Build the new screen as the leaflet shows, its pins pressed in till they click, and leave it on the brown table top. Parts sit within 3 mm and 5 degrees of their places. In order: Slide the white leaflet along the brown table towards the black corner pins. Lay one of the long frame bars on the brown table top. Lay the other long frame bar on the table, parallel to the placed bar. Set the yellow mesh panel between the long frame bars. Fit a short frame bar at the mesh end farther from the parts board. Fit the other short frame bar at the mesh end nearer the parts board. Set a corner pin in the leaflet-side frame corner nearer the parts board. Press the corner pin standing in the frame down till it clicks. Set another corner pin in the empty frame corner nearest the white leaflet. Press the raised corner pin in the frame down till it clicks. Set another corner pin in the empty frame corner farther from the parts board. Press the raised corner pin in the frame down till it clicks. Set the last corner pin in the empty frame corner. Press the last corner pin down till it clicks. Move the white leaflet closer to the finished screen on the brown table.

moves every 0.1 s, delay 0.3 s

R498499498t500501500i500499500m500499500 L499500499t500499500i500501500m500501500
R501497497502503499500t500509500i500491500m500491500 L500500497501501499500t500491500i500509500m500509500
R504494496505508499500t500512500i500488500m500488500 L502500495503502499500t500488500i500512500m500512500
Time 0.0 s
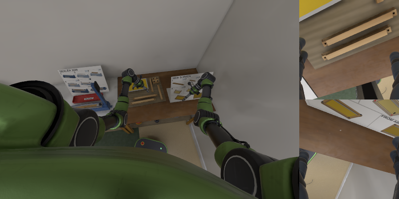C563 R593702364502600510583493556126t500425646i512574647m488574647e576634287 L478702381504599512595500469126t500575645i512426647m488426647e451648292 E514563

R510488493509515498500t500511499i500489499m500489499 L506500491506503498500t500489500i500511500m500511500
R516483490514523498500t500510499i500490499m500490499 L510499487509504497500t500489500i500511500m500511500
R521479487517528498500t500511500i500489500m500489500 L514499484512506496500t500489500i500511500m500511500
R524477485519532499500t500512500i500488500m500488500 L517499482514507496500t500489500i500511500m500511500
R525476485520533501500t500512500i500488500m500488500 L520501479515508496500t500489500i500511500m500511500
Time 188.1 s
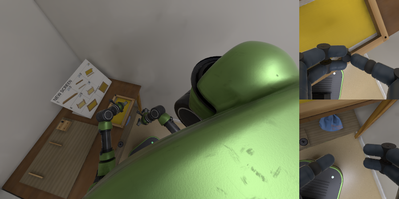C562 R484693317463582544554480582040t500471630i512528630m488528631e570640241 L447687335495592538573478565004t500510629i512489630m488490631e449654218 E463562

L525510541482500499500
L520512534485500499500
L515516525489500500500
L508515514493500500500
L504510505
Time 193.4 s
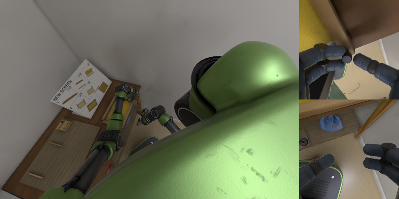C562 R484693317463582544553480582040t500471630i512528630m488528631e570640241 L463704361497600497572504569012t500515630i512485630m488486630e451638264 E463562

L500492499
hold
hold
hold
Lt500496500i500505500m500504500
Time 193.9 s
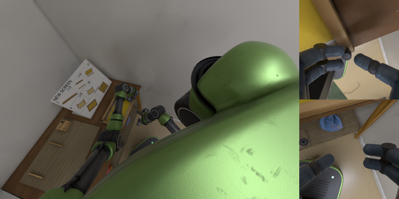C562 R484693317463582544553480582040t500471630i512528630m488528631e570640241 L463702361497600497572504569013t500516630i512485631m488486630e451638264 E463562

Lt500495500m500505500
Lt500495500i500505500m500505500
Lt500495500i500506500m500505500
Lt500495500i500505500m500505500
Lt500495500i500505500m500505500
Lt500497498i500502498m500502499
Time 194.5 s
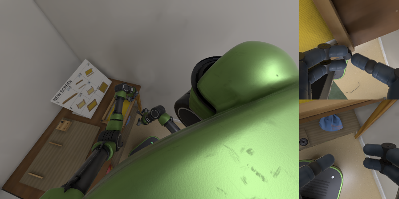C562 R484693317463582544553480582040t500471630i512528630m488528631e570640241 L463701361497600497572504569003t500511630i512490631m488490631e451638264 E463562

hold
Lt500497498i500503499m500503499
L499500499t500496498i500504499m500503499
L500501499
L500503499t500498499i500502499
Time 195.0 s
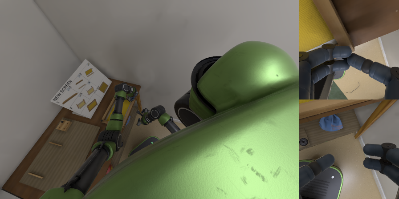C562 R484693317463582544553480582040t500471630i512528630m488528631e570640241 L463701361497600497572504569000t500506628i512495630m488494630e451638264 E463562

L500506498
L500509498
L500512497
L500512498
L500512497m500501500
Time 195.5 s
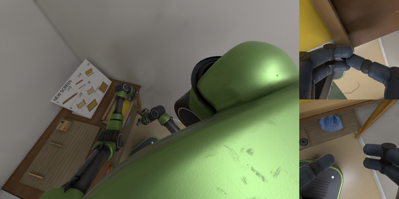C562 R484693317463582544553480582040t500471630i512528630m488528631e570640241 L463702362497600498572504569000t500505628i512496630m488496630e451638265 E463562

L499513497500499500500
L499514496
hold
hold
L499504497
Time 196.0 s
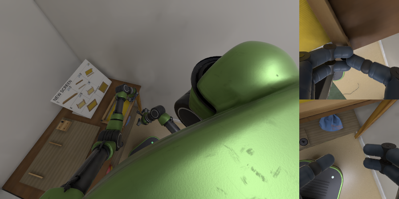C562 R483693317463582544553480582040t500471630i512528630m488528631e569640241 L463705362497600498572503569000t500505627i512497629m488496629e451638265 E463562

L498499497
L498498497
hold
L499499498
hold
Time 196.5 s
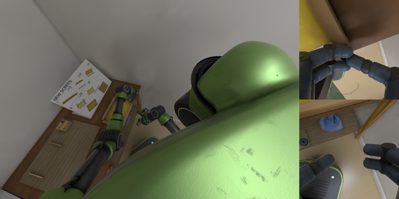C562 R484693317463582544553480582040t500471630i512528630m488528631e569640241 L463705362497600498572503570000t500505628i512497629m488496629e451638265 E463562

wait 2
L500498499t500499500i500500499m500499500
L500496499t500505501i500495501m500494501
L500491499t500511501i500489501m500489501
L499487498t500513501i500488501m500488501
L491482493502500501500i500491500
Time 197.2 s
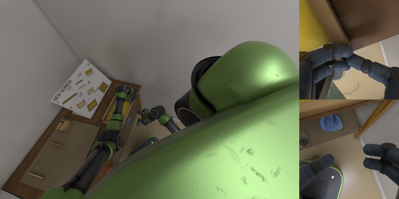C562 R484693317463582544553480582040t500471630i512528630m488528631e570640241 L463705361497600498572504570000t500505628i512496630m488496630e451638264 E463562

L481481487503499502500
L469482479504497503500
L461486474505496504500
L455489471506496505500
L452491469506496506500
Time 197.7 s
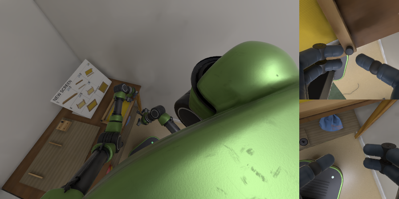C562 R484693317463582544553480582040t500471630i512528630m488528631e570640241 L461700360497600499572503570018t500518629i512483630m488483631e450640261 E463562

L450493468507496506500
L449494467507496506500
L448494466507495506500
L447494466507495506500
L446494465508495506500
